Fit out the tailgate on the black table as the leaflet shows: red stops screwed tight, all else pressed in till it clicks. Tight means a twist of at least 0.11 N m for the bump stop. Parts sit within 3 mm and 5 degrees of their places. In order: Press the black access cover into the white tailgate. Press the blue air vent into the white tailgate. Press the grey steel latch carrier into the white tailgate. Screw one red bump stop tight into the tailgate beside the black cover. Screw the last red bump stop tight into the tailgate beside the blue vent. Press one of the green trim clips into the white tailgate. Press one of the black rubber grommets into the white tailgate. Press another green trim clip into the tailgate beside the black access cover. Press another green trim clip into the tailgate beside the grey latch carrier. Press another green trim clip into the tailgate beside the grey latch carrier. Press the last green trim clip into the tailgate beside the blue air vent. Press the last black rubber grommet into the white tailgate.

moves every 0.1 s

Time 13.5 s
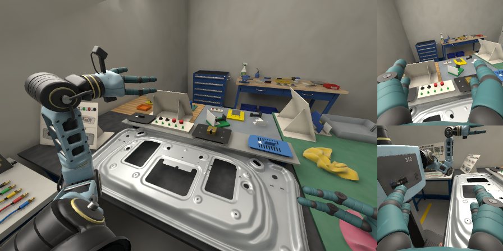C532 R564570271401507513514510598112t519434631i519566631m481566631r481434631e608600196 L456526362547507588587515452112t519566631i519434631m481434631r481566631e416597307 E534532

R500500499 L500499499
R500498499 L500498498
R500494499e500495501 L500494498e500495500
R500488499e500489500 L500488498e500489500
R499482498e500481500 L500481499e501482499
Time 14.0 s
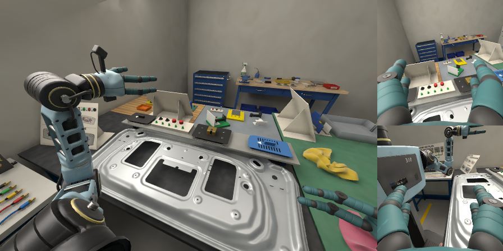C532 R564570271401507514514510598112t519434631i519566631m481566631r481434631e608600196 L456526362547507588587515452112t519566631i519434631m481434631r481566631e416596307 E534532

R499476498e500476500 L499475499e500476500
R499470498e501473501 L499470499e499471501
R500468499e501472503 L499468498e497468502
R500469499e501473502 L500469498e498470501
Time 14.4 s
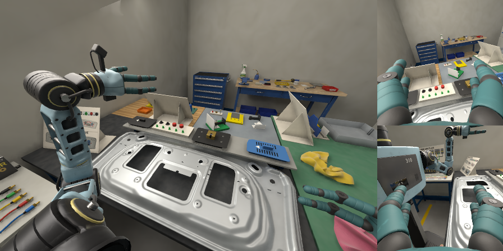C532 R564569271401507514514510598112t519434631i519566631m481566631r481434631e608600196 L456525362547507588587515452112t519566631i519434631m481434631r481566631e415595307 E534532

R500470499e500473502 L500470498e498470501
R500473499e500473501 L500472498e500473500
R500473499e500473500 L500473498e500474500
R500473498e500473500 L500473499e500474500
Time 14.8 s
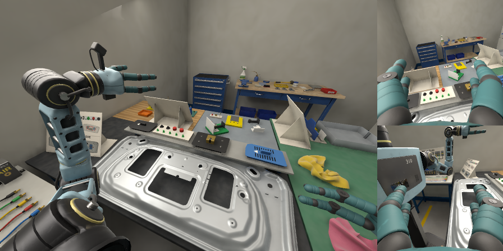C532 R564569271401507513514510598112t519434631i519566631m481566631r481434631e608600196 L456524362547507588587515452112t519566631i519434631m481434631r481566631e415595307 E534532

R500473498e500474500 L500473499e500474500
R500473498e500474501 L500472499e500473500
R500474499e500474501 L499474498e501475500
R500473499e500474501 L499473498e500474500
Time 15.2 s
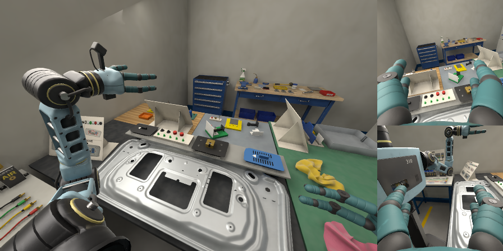C532 R564569271401507513514510598112t519434631i519566631m481566631r481434631e608599196 L456524362547507588587515452112t519566631i519434631m481434631r481566631e415593307 E534532

R500475499e500474500 L499475498e501476499
R500473498e500473501 L500472499e500473500
R499474498e500473500 L500473499e500474499
R499472498e500473501 L500472498e500473500
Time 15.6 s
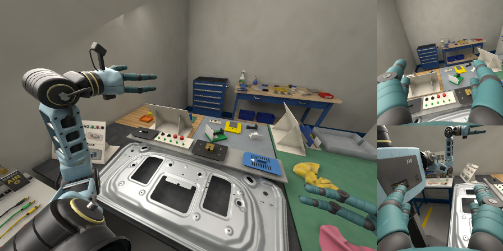C532 R564569271401507514514510598112t519434631i519566631m481566631r481434631e608599196 L456524362547507588587515452112t519566631i519434631m481434631r481566631e415593307 E534532

R499473499e500474501 L500473498e500474499
R500472499e500473501 L500472498e500473500
R500473499e500473501 L500472498e500473500
R500475498e500473500 L500475498e501476499
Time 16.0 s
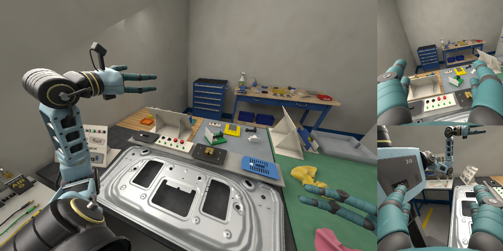C532 R564569271401507514514510598112t519434631i519566631m481566631r481434631e608600196 L456524362547507588587515452112t519566631i519434631m481434631r481566631e415595307 E534532

R500480498e499475498 L500479498e504481497
R500486498e499482498 L500486498e503487497
Le502493498
L500497499
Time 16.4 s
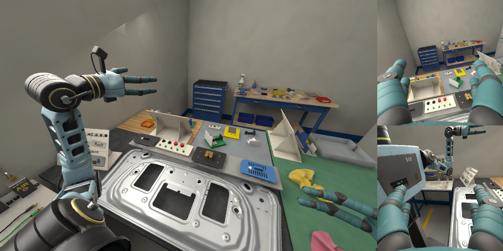C532 R564571271401507514514510598112t519434631i519566631m481566631r481434631e608600195 L456526362547507588587515452112t519566631i519434631m481434631r481566631e416597307 E534532

hold
hold
hold
hold
hold
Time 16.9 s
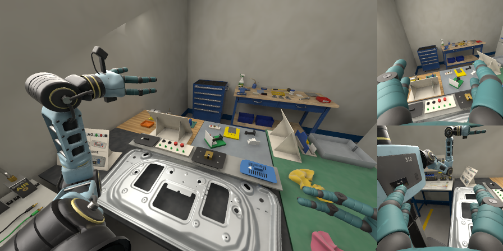C532 R564571271401507514514510598112t519434631i519566631m481566631r481434631e608600195 L456526362547507588587515452112t519566631i519434631m481434631r481566631e416597306 E534532

B504504502
B509511504
R499499501 B516520507
L497502505 B522528510
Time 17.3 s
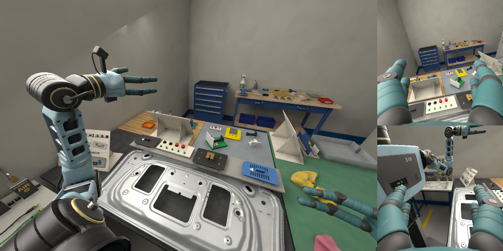C532 R564571271401507514514510599112t519434631i519566631m481566631r481434631e607601198 L456525362547507588587516452112t519566631i519434631m481434631r481566631e415597309 E534532

B528535514
L496502505 B533541516
B537546518
B541550519
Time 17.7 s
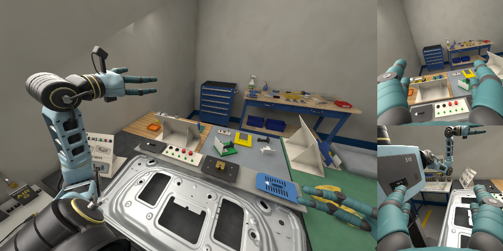C532 R564571271401507514514510598112t519434631i519566631m481566631r481434631e608600196 L456526362547507588587515452112t519566631i519434631m481434631r481566631e416597307 E534532

B543553520
B545556521
B546558522
B546557522
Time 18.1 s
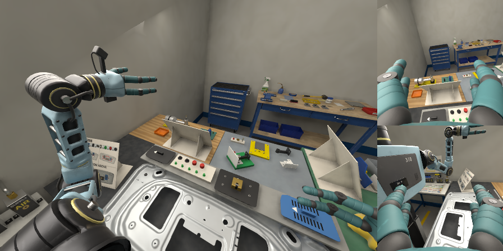C532 R564571271401507514514510598112t519434631i519566631m481566631r481434631e607600196 L456526362547507588587516452112t519566631i519434631m481434631r481566631e415596307 E534532

B544555521
B542553520
B539550519
B536544517
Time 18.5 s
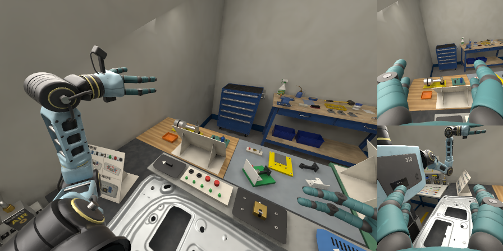C533 R564570270401507513514510598112t519434631i519566631m481566631r481434631e608600194 L456526361547507588587515452112t519566631i519434631m481434631r481566631e416596306 E534532

B531538514
B526532512
B520525510
B514517507
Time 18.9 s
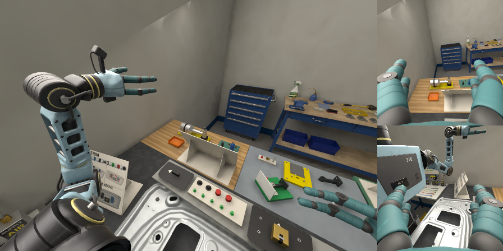C533 R564570270401507513514510598112t519434631i519566631m481566631r481434631e608600193 L456526361547507588587515452112t519566631i519434631m481434631r481566631e416596305 E534532

B508509503
hold
hold
hold
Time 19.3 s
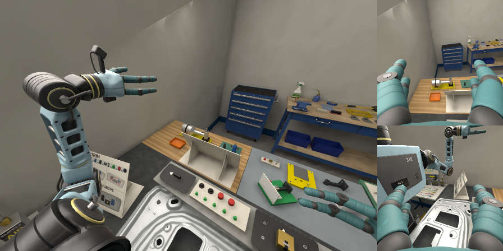C532 R564570270401507513514510598112t519434631i519566631m481566631r481434631e608600194 L456526361547507588587515452112t519566631i519434631m481434631r481566631e416596306 E534532

hold
hold
hold
hold
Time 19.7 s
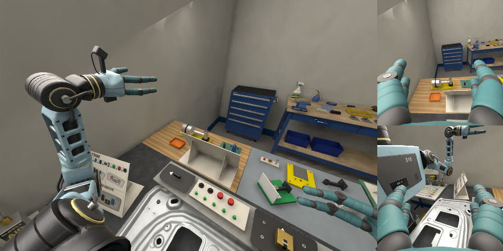C532 R564570271401507513514510598112t519434631i519566631m481566631r481434631e608600195 L456526362547507588587515452112t519566631i519434631m481434631r481566631e416596306 E534532

hold
hold
hold
hold
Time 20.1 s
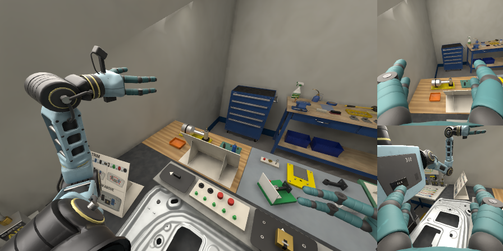C532 R564570271401507514514510598112t519434631i519566631m481566631r481434631e608600196 L456526362547507588587515452112t519566631i519434631m481434631r481566631e416596307 E534532

hold
E497503
E479520
E449549
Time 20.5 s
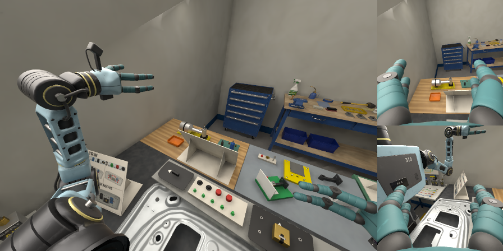C534 R562570273401507510511510599112t519434631i519566631m481566631r481434631e609600199 L451525360544507590588515456112t519566631i519434631m481434631r481566631e413596304 E532534

E416580
E394601
E391603
E409586
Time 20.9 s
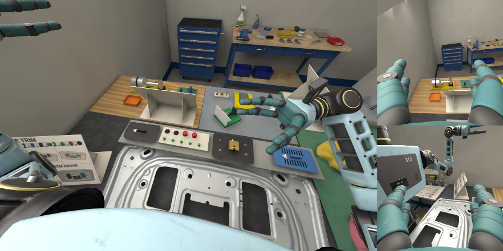C557 R538561298405507469470510595112t519434631i519566631m481566631r481434631e610591249 L402516333504507600599515495112t519566631i519434631m481434631r481566631e389587266 E509556

E442555
hold
hold
hold
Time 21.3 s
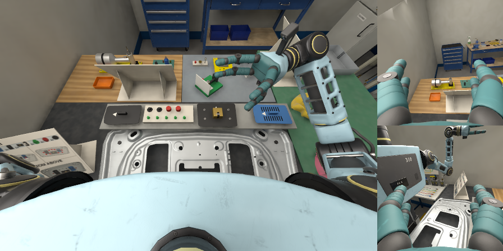C565 R528558305411507456457510589112t519434631i519566631m481566631r481434631e606588267 L388514320490507599598515509112t519566631i519434631m481434631r481566631e385584252 E500564

hold
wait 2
R507505501502501497500t500507500i500493500m500493500r500507500 L501506499497496499500t500493500i500507500m500507500r500493500
R514511504503502494500t500512500i500488500m500488500r500512500 L502514500493492499500t500488500i500512500m500512500r500488500
R524519508505503490500t500511500i500489500m500489500r500511500 L504524502489488498500t500488500i500512500m500512500r500488500
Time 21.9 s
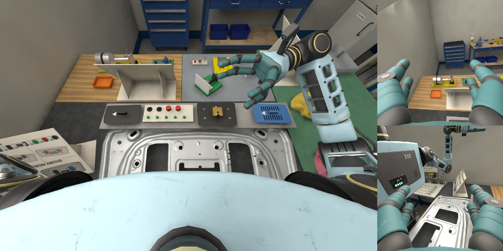C565 R530561306410511457458510590098t519443631i519558632m481558632r481442632e608588267 L388517320485512598598515514099t519557631i519442631m481442631r481558631e385584251 E500564

R530524510506503488500t500511499i500489499m500489499r500511499 L505529502486485497500t500489500i500511500m500511500r500489500
R534528512507503486500t500511500i500489500m500489500r500511500 L506531502485483495500t500489500i500511500m500511500r500489500
R536529513507504485500t500511500i500489500m500489500r500511500 L505532502484482494500t500489500i500511500m500511500r500489500
R536530513507504484500t500512500i500488500m500488500r500512500 L505534502485482493500t500489500i500511500m500511500r500489500
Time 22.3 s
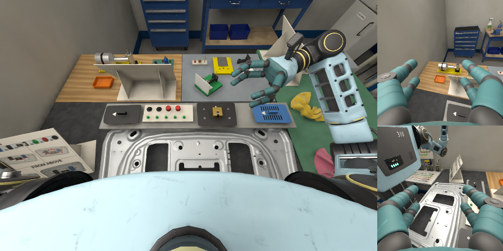C565 R541570311412528462463509593073t519456631i519545631m481545631r481455631e611584264 L388528321467529590595513530073t519544631i519455631m481455631r481545631e382581248 E500564

R536530512508504483500t500512500i500489500m500489500r500511500 L504535502485482493500t500489500i500511500m500511500r500489500e486474491
R536530512508504483500t500512500i500489500m500489500r500511500 L505538503485483492500t500489500i500511500m500511500r500489500e485469489
R536530512507504483500t500512500i500488500m500488500r500512500 L505540503485483492500t500488500i500511500m500511500r500489500e484463487
R536530513506504483500t500512500i500488500m500488500r500512500 L506544504486483491500t500488500i500512500m500512500r500488500e486461489
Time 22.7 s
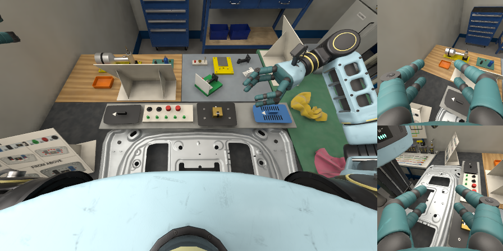C565 R553581316417547470470508595044t519471631i519532631m481532631r481468631e615580262 L390541322454547576588511547046t519530631i519467632m481467632r481533632e377571244 E500564

R536530513506504483500t500505500i500489500m500489500r500511500 L506547504486483490500t500494500i500512500m500512500r500488500e489462494
R536530513506504483500t500504500i500494500m500494500r500506500 L506552506487483489500t500495500i500506500m500506500r500494500
R536530512506504483500t500503499i500496499m500496499r500504499 L507556506487483489500t500498499i500502499m500502499r500498499
R536530513506504483500t500509498i500489497m500489497r500511497 L507559507488483488500t500493498i500507498m500507498r500493498
